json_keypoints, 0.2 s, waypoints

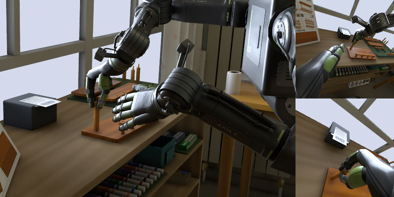R 511 -56 99, 5 -4 -100, 75 -66 7, 7, tips 15 36 124, 24 56 125, 6 60 125, -10 43 56, -22 42 51. L 337 203 157, -34 -75 -57, -93 37 7, 30, tips 56 -104 75, 26 -144 96, 5 -154 102, -17 -144 97, -39 -121 88. Base. Camera 372 1247 469, 0 -97 -26, -100 -1 6
{"right": {"points": [504.5, -51.6, 218.8, 500.7, -47.6, 98.2, 520.7, -65.3, 99.9], "thumb": [14.6, 36.0, 123.6], "index": [24.4, 55.7, 125.5], "middle": [5.8, 59.9, 125.2], "ring": [-9.7, 43.2, 55.7], "little": [-21.9, 41.7, 51.0]}, "left": {"points": [378.1, 292.9, 225.8, 314.1, 212.7, 158.9, 360.2, 194.2, 155.5], "thumb": [55.6, -103.8, 74.5], "index": [26.4, -143.8, 96.4], "middle": [4.8, -153.5, 102.2], "ring": [-17.2, -144.4, 97.2], "little": [-39.3, -120.6, 88.2]}, "base": [0.0, 0.0, 0.000]}

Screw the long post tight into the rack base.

{"right": {"points": [504.3, -53.3, 219.0, 493.0, -49.8, 98.1, 528.2, -63.7, 100.4], "thumb": [14.7, 29.0, 123.9], "index": [24.6, 64.8, 125.7], "middle": [5.9, 66.9, 125.4], "ring": [-9.8, 42.8, 55.8], "little": [-21.4, 41.0, 51.3]}, "left": {"points": [378.8, 291.8, 226.2, 314.3, 211.9, 159.2, 360.8, 193.4, 155.3], "thumb": [55.7, -103.8, 75.0], "index": [26.4, -142.8, 96.9], "middle": [4.8, -153.6, 102.1], "ring": [-17.2, -144.2, 98.0], "little": [-39.6, -122.4, 85.9]}, "base": [-0.2, -0.3, 0.000]}
